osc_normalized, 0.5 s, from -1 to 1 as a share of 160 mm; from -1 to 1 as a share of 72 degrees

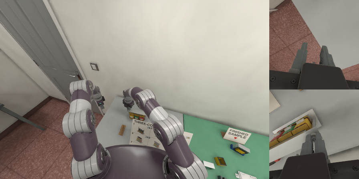R 496 93 158, 0 1 -100, 48 88 0, 9. L 494 352 171, 0 0 -100, -82 -57 0, 31. Base. Camera 25 7 905, 70 4 -71, 6 -100 0

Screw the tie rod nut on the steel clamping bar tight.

[-0.002, 0.000, -0.001, -0.001, 0.000, -0.794, 1.00, 0.000, 0.000, 0.000, 0.000, 0.000, 0.000, 0.35, 0.000, 0.000, 0.000]
